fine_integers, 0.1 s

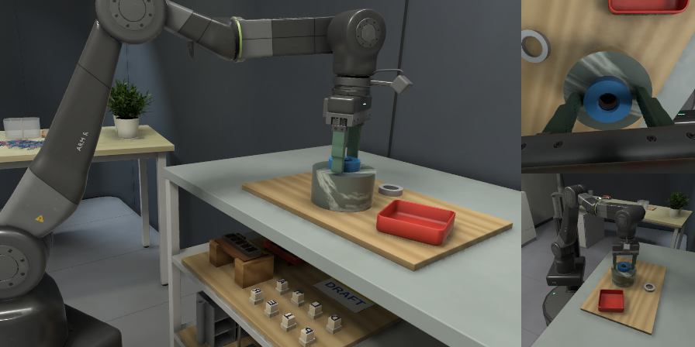R 484 388 971, 0 0 -100, 1 -100 0, 72. Base. Camera 720 -347 1154, -47 84 -27, 87 50 3
48352,38754,97064,31379,190,-41,7200,0,0,0

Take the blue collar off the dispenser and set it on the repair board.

48343,38751,97081,31380,190,-40,4500,-2,-1,1
